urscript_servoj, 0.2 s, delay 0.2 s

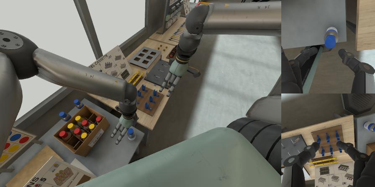R joints 134 60 -129 121 -80 18 25, 444 -338 375, 0 0 -100, -50 87 0, 37, tips 0 -28 145, 23 102 129, 0 26 147, -23 100 132. L joints 105 -7 -122 109 -57 8 -42, 352 -40 198, -5 8 -100, 43 -90 -10, 46, tips 0 32 145, 23 -101 131, 0 -31 147, -23 -102 129. Torso joints 866. Base. Camera 125 -28 805, 57 -21 -79, -34 -94 0
servoj([2.3373, 1.0426, -2.2550, 2.1063, -1.3883, 0.3077, 0.4401]) # right
rq_move(181) # right
set_thumb([0.000, -0.028, 0.145]) # right
set_index([0.023, 0.102, 0.129]) # right
set_middle([0.000, 0.026, 0.147]) # right
set_ring([-0.023, 0.100, 0.132]) # right
servoj([1.8352, -0.1263, -2.1292, 1.9060, -0.9865, 0.1433, -0.7262]) # left
rq_move(162) # left
set_thumb([0.000, 0.032, 0.145]) # left
set_index([0.023, -0.101, 0.131]) # left
set_middle([0.000, -0.031, 0.147]) # left
set_ring([-0.023, -0.102, 0.129]) # left
set_torso([0.866])
set_base([0.000, 0.000, 0.0000])

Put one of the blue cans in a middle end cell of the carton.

servoj([2.3376, 1.0440, -2.2556, 2.1054, -1.3885, 0.3077, 0.4377]) # right
set_index([0.023, 0.103, 0.129]) # right
set_middle([0.000, 0.026, 0.146]) # right
set_ring([-0.023, 0.103, 0.128]) # right
servoj([1.8137, -0.1351, -2.1438, 1.8875, -0.9799, 0.1295, -0.7309]) # left
rq_move(168) # left
set_thumb([0.000, 0.030, 0.145]) # left
set_index([0.023, -0.103, 0.129]) # left
set_middle([0.000, -0.028, 0.146]) # left
set_base([0.000, 0.000, -0.0005])
